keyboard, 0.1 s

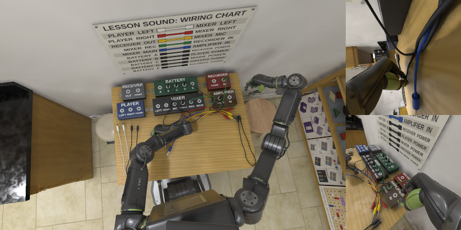R 397 951 334, -33 90 -28, -64 0 77, 6, tips 15 32 124, 15 62 125, 7 44 74, -10 40 66, -22 39 59. L -108 1133 102, -52 61 -61, 78 3 -63, 0, tips 15 -41 125, 16 -57 127, 6 -43 74, -10 -40 66, -22 -39 60. Base. Camera 1965, 0 98 21, 100 0 0

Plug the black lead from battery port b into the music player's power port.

R> x1 L> thumb 0 -3 -1 index 1 4 -1 middle 0 0 -2 ring 0 0 -2 little 0 0 -1
